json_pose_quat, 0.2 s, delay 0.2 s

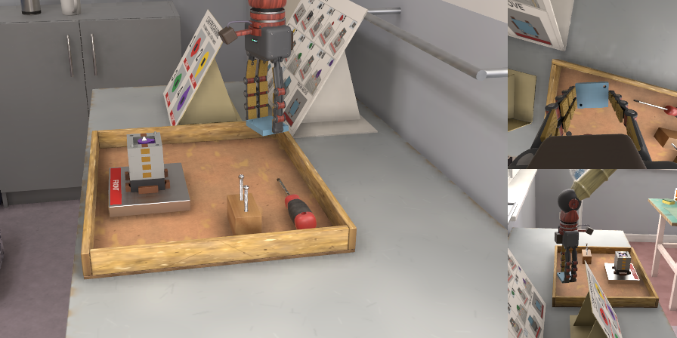R 708 359 85, 1 0 -100, 43 -90 0, 67. Base. Camera 616 -842 494, 5 92 -40, 100 -5 0
{"arm": {"position": [0.708, 0.359, 0.085], "rotation": [0.001, -0.976, -0.219, -0.003], "gripper": 0.067}, "base": [0.000, 0.000, 0.000]}

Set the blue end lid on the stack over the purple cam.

{"arm": {"position": [0.650, 0.313, 0.141], "rotation": [-0.001, -0.987, -0.158, 0.002], "gripper": 0.059}}
